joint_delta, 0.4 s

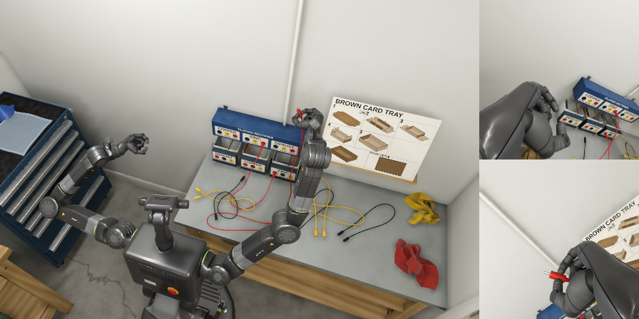R joints 153 40 -67 38 -90 83 -109, 509 -357 708, 55 80 -26, 82 -57 0, 2, tips 17 34 107, 19 56 107, 6 45 62, -10 43 56, -22 42 51. L joints 142 88 -92 123 -77 55 -93, 429 260 372, 31 -85 -42, -94 -34 0, 10, tips 17 -29 107, 18 -65 108, 6 -43 74, -10 -40 66, -21 -39 60. Torso joints 195. Base. Camera -362 -449 1602, 56 20 -81, 32 -95 -1

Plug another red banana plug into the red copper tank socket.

R500500499501499499502498t501508496i502492495m500500500r500500500l500500500 L500500500500500500500501t500500500i500500500m500500500r500500499l500500499 B500500500
